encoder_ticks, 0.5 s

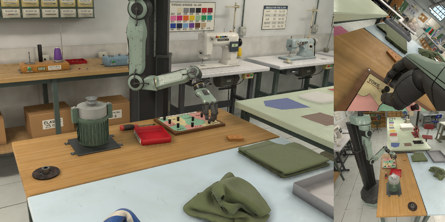R joints -92 -8 116 -31 -81 48, 164 423 47, 5 5 -100, 76 65 7, 25, tips 20 34 149, 30 78 150, 9 79 150, -13 49 78. Torso joints 691. Base. Camera 1929 602 679, -92 -22 -32, -24 97 2
1006,1957,3368,1695,1131,2599,25,20,34,149,30,78,150,9,79,150,-13,49,78,691,0,0,2048

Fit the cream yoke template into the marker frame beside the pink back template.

1149,1888,3554,1882,1137,2276,26,20,34,149,30,78,150,9,79,150,-13,49,79,691,0,0,2048
